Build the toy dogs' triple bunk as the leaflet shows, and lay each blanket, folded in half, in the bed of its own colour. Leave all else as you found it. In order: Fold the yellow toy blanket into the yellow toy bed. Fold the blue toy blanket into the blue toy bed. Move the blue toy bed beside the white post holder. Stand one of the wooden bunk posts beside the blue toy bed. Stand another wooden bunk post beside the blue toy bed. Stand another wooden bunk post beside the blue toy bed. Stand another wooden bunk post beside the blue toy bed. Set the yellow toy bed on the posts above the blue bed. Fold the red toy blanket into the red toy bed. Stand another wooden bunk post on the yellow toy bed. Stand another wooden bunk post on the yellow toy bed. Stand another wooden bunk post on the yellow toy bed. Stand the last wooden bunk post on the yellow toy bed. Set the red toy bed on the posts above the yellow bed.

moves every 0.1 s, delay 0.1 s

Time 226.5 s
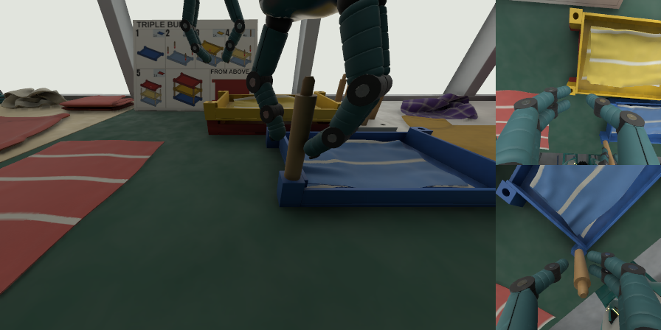C532 R512514288502600497570496429029t500476646i512522646m488523647e585456301 L485495350500600500600500499022t500520645i512481646m488481646e426444303 E500532

R501486500502500501500
R502473502503500502500
R508467507502500502500
R514467513
R520476520
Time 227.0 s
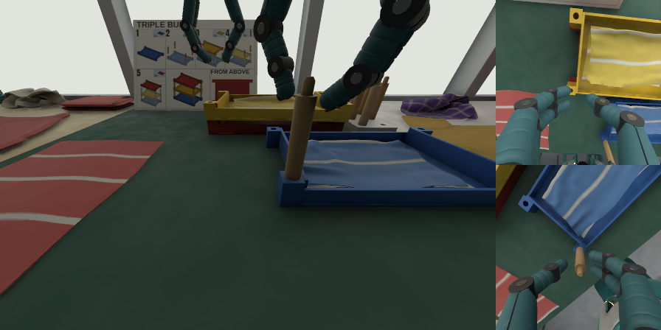C532 R515502291500600500570500428031t500475646i512523647m488524646e588450299 L485495350500600500600500499022t500520645i512481646m488481646e426444303 E500532

R525485525
R528493528
R530496531e523498486
R532497534
R534498535
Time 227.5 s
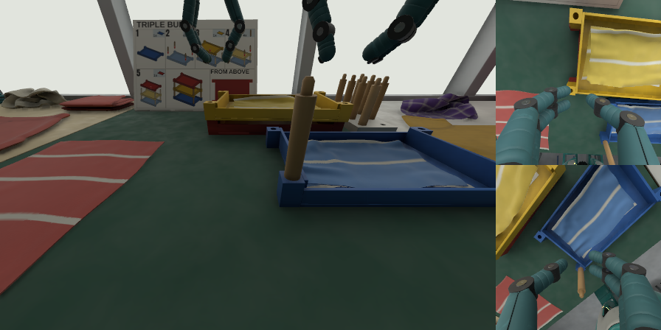C532 R529495306500600500570500429031t500475646i512523647m488524646e601447292 L485495350500600500600500499022t500520645i512481646m488481646e426444303 E500532

R535499536
R535499537
R533500536
R532500534
R531503533
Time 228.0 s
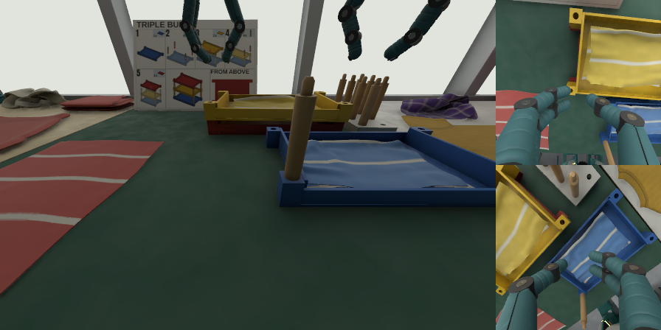C532 R548495326499600500570500429031t500475646i512523647m488524646e610449286 L485495350500600500600500499022t500520645i512481646m488481646e426444303 E500532

R529505532
R527507530
R525508528
R523509526
R520508522
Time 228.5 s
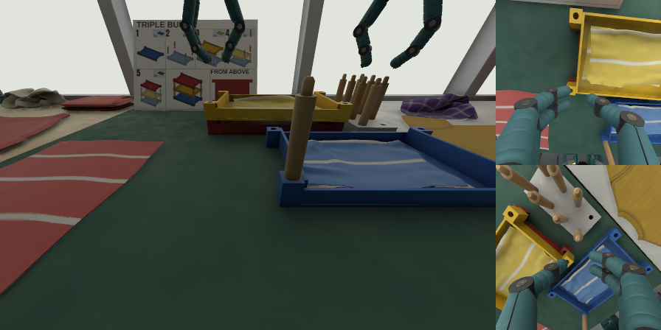C532 R563498342499600499570500429031t500475646i512523647m488524646e611451285 L485495350500600500600500499022t500520645i512481646m488481646e426444303 E500532

R512505513
R503501504
hold
hold
hold
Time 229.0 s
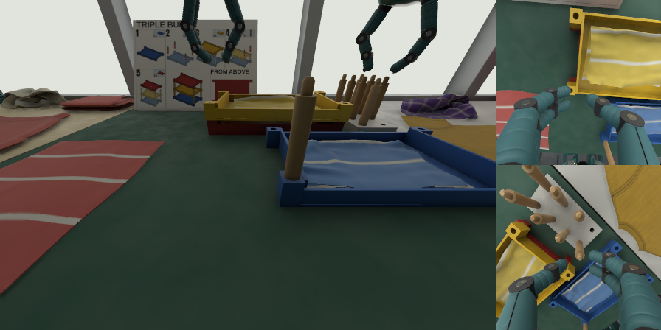C532 R568500347500600500570500429031t500475646i512523647m488524646e610452286 L485495350500600500600500499022t500520645i512481646m488481646e426444303 E500532

hold
R500507500
R500513500
R500517500
R500518500e501504500
R500519500
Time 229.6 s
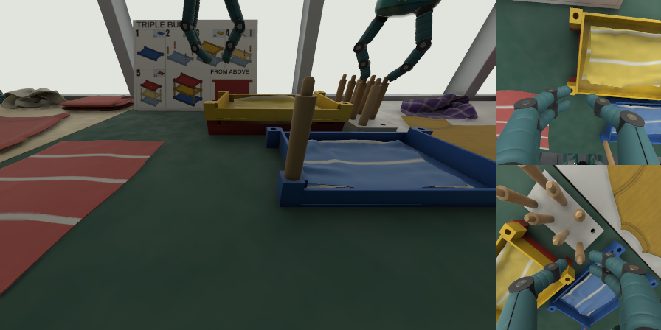C532 R568505347500600500570500429031t500475646i512523647m488524646e610454286 L485495350500600500600500499022t500520645i512481646m488481646e426444303 E500532

R500518500
R500518500
R500515500
R500508500
R500503500
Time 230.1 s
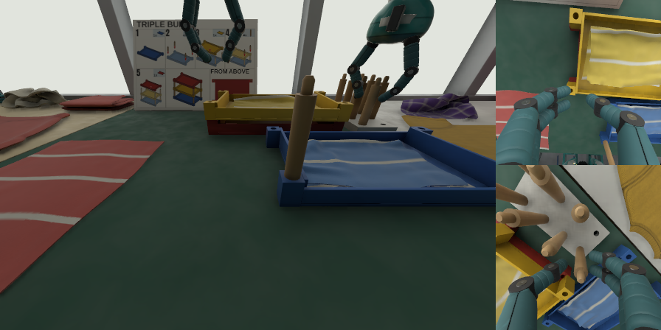C532 R568514347500600500570500429031t500475646i512523647m488524646e611457286 L485495350500600500600500499022t500520645i512481646m488481646e426444303 E500532

hold
hold
Rt500504500i500496500m500496500
Rt500512500i500488500m500489500
Rt500512500i500488500m500489500
Rt500504499i500497499m500497499
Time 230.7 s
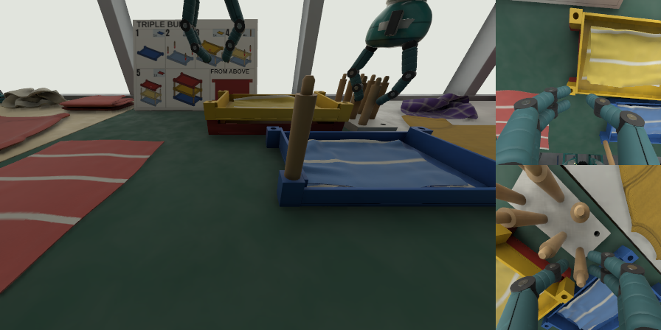C532 R568515347500600500570500429023t500480646i512520647m488520646e611458286 L485495350500600500600500499022t500520645i512481646m488481646e426444303 E500532

Rt500513494i500489496m500489496
Rt500520490i500484493m500484494
Rt500524488i500481492m500480492
Rt500524487i500482492m500479491
Rt500522488i500484493m500480491
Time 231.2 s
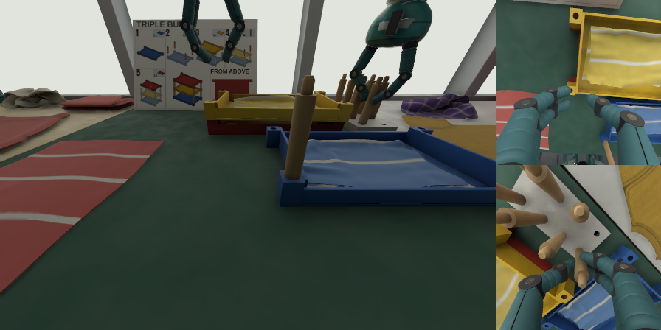C532 R568515347500600500570500429005t500489644i512510645m488513646e611458286 L485495350500600500600500499022t500520645i512481646m488481646e426444303 E500532

Rt500520489i500486494
Rt500519490i500489495m500482493
Rt500514494i500494498m500486495
Rt500511496i500497499m500489496
R500498500t500510496m500487495
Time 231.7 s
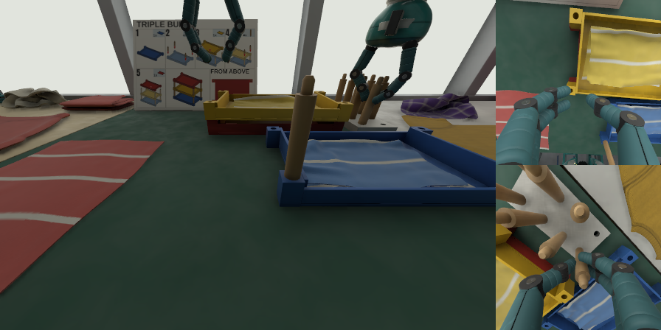C532 R568515347500600500570500429004t500489644i512508645m488514646e611458286 L485495350500600500600500499022t500520645i512481646m488481646e426444303 E500532

R500486500t500509496m500488496
R500474498i500498499m500490496
R501469491t500508496m500491496
R501470482t500507497i500499499m500490496
R494477473
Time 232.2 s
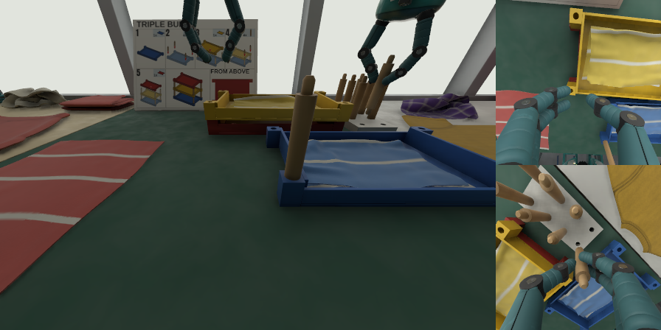C532 R568504344500600500570501429005t500489644i512509645m488514646e611454285 L485495350500600500600500499022t500520645i512481646m488481646e426444303 E500532

R484485468m500489496
R474491470t500508496i500497499m500488495
R466494474t500510496i500496499m500487495
R461498482t500508496i500497499m500488495e485497513
R459500490i500498499e479499518
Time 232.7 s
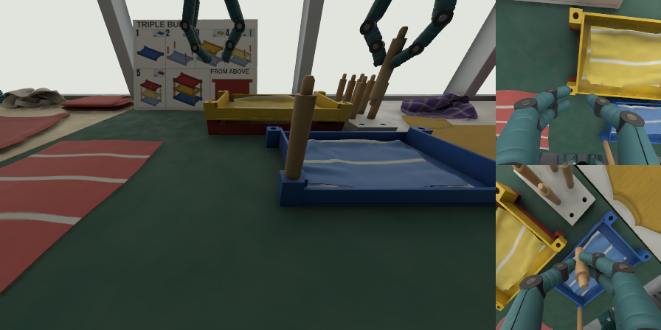C532 R555497329500600501570500429005t500489644i512509645m488514646e614450282 L485495350500600500600500499022t500520645i512481646m488481646e426444303 E500532

R456502495t500508497e474500521
R454504497
R455502499
R458503499499500500500
R461505500
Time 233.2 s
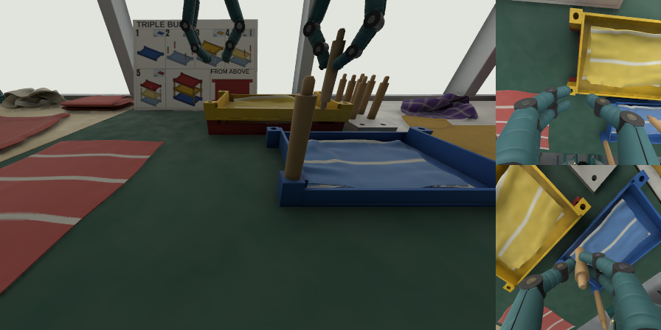C532 R531499327500600500570500428005t500489645i512509645m488514646e599450293 L485495350500600500600500499022t500520645i512481646m488481646e426444303 E500532

R463508503499500500500
R466509504498500499500
R471509503498500499500
R483505502
R495502501t500508497i500499500
